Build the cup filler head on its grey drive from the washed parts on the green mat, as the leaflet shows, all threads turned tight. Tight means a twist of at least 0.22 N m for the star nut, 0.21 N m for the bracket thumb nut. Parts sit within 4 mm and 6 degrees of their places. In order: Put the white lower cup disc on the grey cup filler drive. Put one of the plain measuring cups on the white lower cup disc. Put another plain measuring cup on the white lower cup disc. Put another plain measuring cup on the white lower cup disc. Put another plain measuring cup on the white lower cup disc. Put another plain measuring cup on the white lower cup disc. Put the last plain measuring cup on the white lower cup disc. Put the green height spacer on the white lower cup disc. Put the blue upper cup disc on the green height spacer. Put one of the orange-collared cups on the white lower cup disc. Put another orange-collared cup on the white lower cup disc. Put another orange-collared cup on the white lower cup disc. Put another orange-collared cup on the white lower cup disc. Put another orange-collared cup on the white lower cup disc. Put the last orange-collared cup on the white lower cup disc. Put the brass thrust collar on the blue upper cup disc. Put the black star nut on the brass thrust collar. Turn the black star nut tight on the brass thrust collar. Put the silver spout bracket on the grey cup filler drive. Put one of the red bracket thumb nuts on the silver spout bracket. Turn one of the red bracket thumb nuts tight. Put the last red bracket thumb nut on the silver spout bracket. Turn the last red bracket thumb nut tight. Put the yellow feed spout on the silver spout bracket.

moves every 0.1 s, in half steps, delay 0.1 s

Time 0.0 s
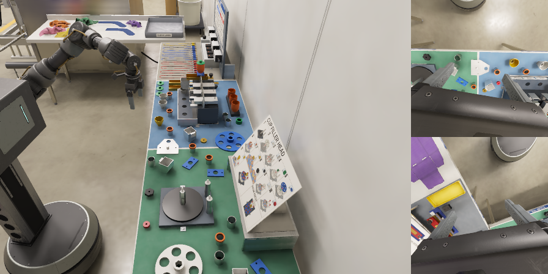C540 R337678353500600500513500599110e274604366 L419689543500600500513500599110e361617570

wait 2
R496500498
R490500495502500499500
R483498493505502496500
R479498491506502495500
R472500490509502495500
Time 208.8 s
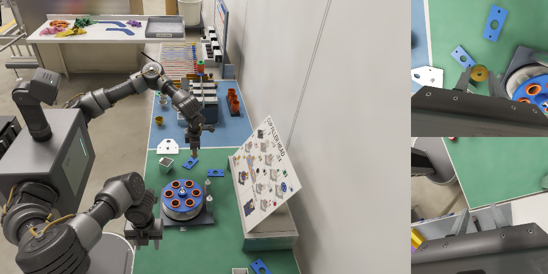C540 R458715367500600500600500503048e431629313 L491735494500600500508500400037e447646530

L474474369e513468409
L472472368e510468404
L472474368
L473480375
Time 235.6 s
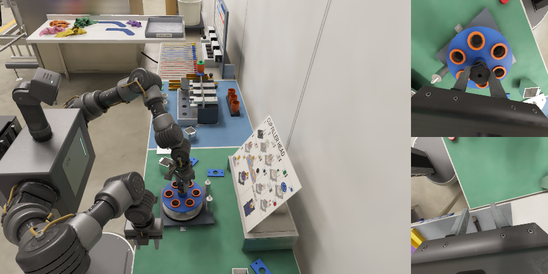C540 R458715367500600500600500503048e431629313 L481732444500600500448500585040e443630487

L499500496500548500500
L497500497500514500500
hold
hold
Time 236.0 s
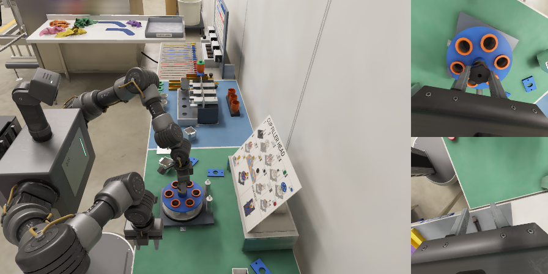C540 R458715367500600500600500503048e431629313 L481732444500600500478500598040e442629486

L497500497500498500510
hold
hold
hold
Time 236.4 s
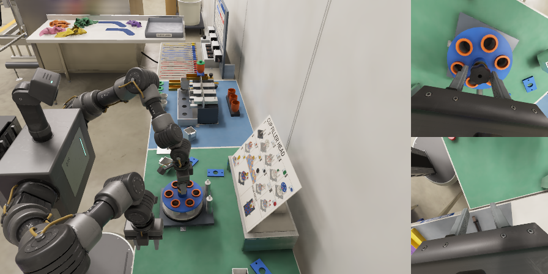C540 R458715366500600500600500503048e431629313 L481732444500600500478500597050e442629486

L500500500500490500500
L501500502500448500500
L500500500500404500500
L500500500500380500500
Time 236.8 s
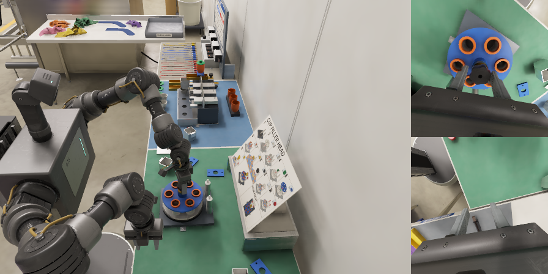C540 R458715366500600500600500503048e431629313 L480733444500600500446500584050e444631487

L501500502500376500500
L501500502500374500500
L500500500500376500500
L500500500500376500500
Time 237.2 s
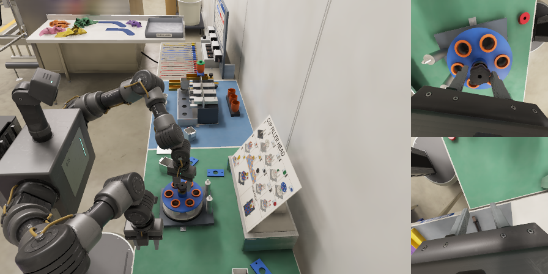C540 R458715367500600500600500503048e431629313 L481732444500600500401500513050e447636491

L500500500500376500500
L498500501500378500500
L498500501500378500500
L500500500500376500500
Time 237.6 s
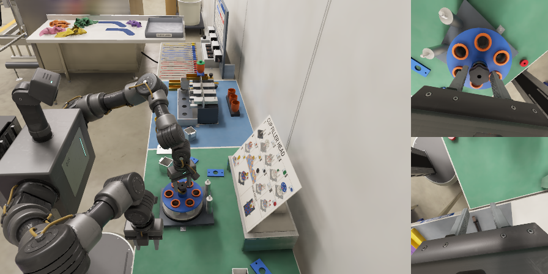C540 R458715366500600500600500503048e431629313 L481732444500600500419500442050e450641494

L500500500500374500500e505512503
L500500500500374500500
L498500501502376499500e500498497
L500500500500376500500e500500497
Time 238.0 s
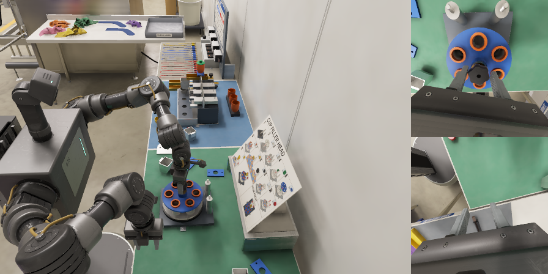C540 R458715366500600500600500503048e431629313 L481733444500600500505500400050e451645496

L499500498500376500500e497496497
L500500500500376500500e499498498
L500500500500376500500e500500500
L498500501500378500500e501502502
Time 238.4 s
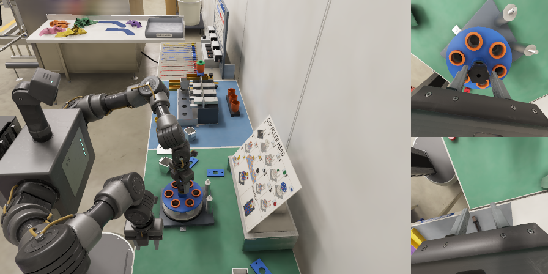C540 R458715366500600500600500503048e431629313 L481732444500600500579500439050e451644495

L498500501500376500500e501504502
L500498500500376500500e499498498
L500500500498376501500e500500500
L500500500498376501500e500498500
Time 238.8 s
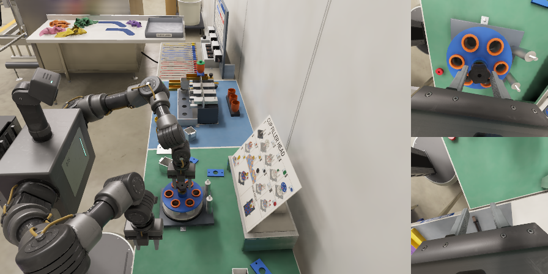C540 R458715367500600500600500503048e431629313 L481732444500600500599500511050e451645495

L500500500500386500460
L500500500500430500460
L500500500500472500460
L501500502500496500460
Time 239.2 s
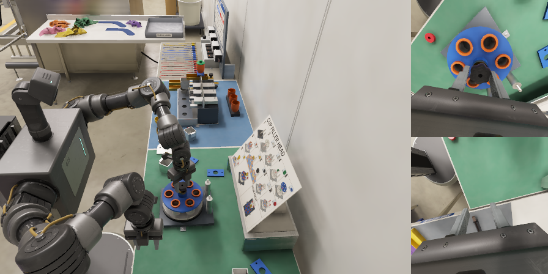C540 R458715366500600500600500503048e431629313 L481733444500600500573500568041e452646496

L497498500500500500490
L497498500500500500490
L497498500500512500490
L497498500500554500500e493484495
L497498500500598500500
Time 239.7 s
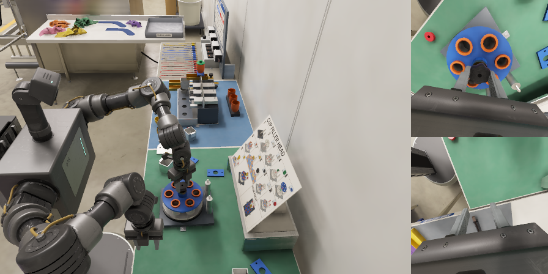C540 R458715367500600500600500503048e431629313 L481733444500600500577500564040e451645495

L498498501500620500500
L500498500500624500500e487470488
L500498500500624500500
L501498502500626500500
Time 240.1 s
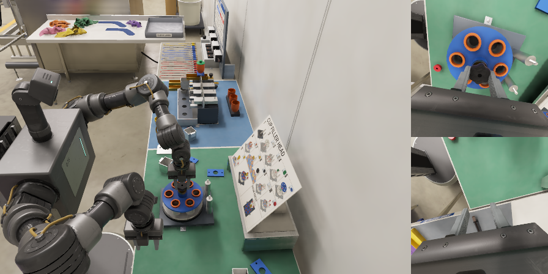C540 R458715366500600500600500503048e431629313 L481733444500600500600500498040e450641494

L501498502500624500500e486470483
L503498500500624500500
L503498500500624500500
L504498499500624500500e490484488
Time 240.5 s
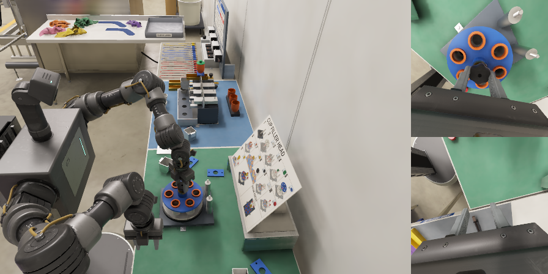C540 R458715367500600500600500503048e431629313 L480733444500600500554500416040e446634490

L504498499499624498500e495492494
L504498499499622498500e497496497
L503498497499624498500e499498498
L505498496499624498500e501502502
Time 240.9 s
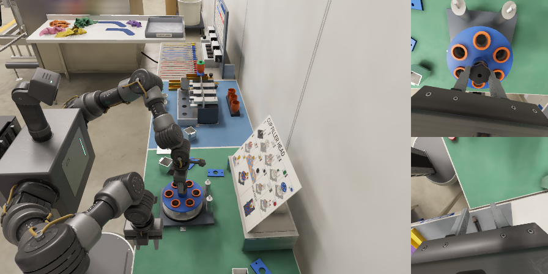C540 R458715367500600500600500503048e431629313 L480733444499600500480500402040e445633489

L505498496499626498500
L503498495499624498500e499498498
L503498495499624498500e501502502
L502498493498624501500e501502502
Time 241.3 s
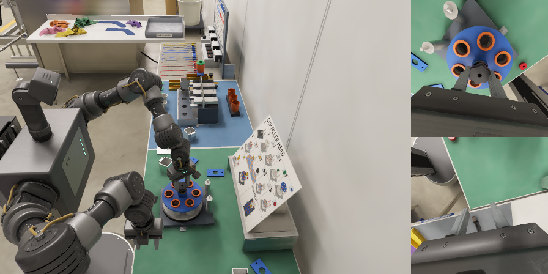C540 R458715367500600500600500503048e431629313 L480733445500600501412500452040e445632489

L502498493498624501500e500500500
L500498494498624501500e501502502
L500498494498624501500e500500500
L499498493498624501500e500500500
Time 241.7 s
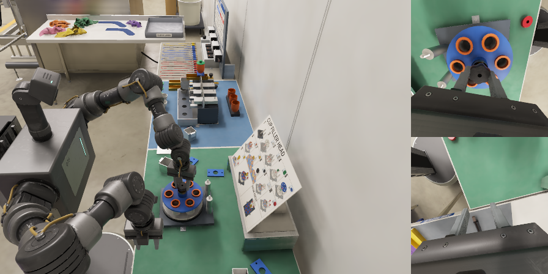C540 R458715367500600500600500503048e431629313 L481733445500600500411500546040e445632489

L498498494500624500500
L498496494500616500500
L498496494500572500500
L496496495500528500500
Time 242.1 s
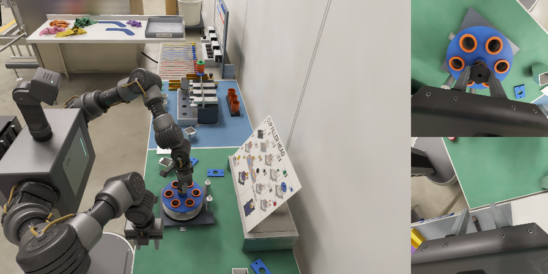C540 R458715367500600500600500503048e431629313 L481733444501600500473500596040e444630487

hold
hold
L499498498500500500500
hold
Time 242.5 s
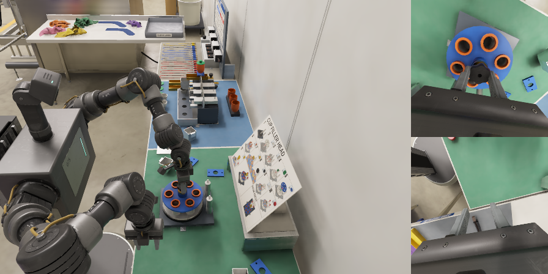C540 R458715367500600500600500503048e431629313 L481733444501600500478500598040e444630487

hold
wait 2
L500500500500500500500
hold
hold
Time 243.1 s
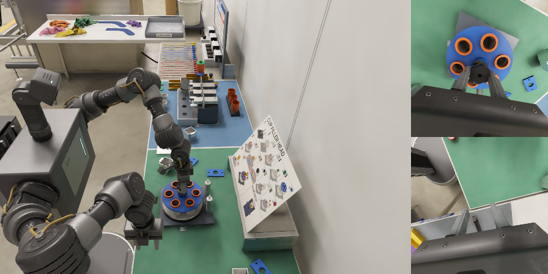C540 R458715367500600500600500503048e431629313 L481733444501600500478500598040e444630487

hold
L500500500500500500510
hold
hold
hold
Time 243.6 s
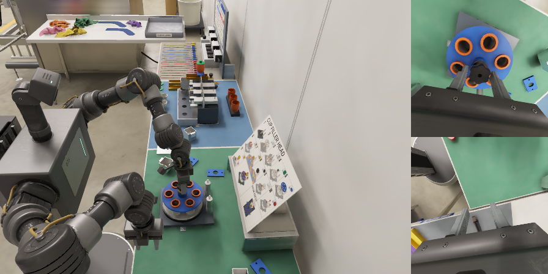C540 R458715366500600500600500503048e431629313 L481733444501600500479500598050e444630487

L498498501500484500500
L497498500500440500500
L497498497500400500500
L497498497498380501500
